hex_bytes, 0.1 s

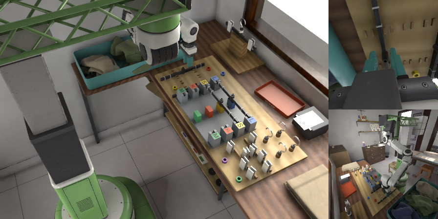R 107 1144 1358, 0 100 0, 46 0 -89, 30. Base. Camera 1223, -1 75 66, 100 2 0

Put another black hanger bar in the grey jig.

8007FC89E8197FF7FCCFE800800800
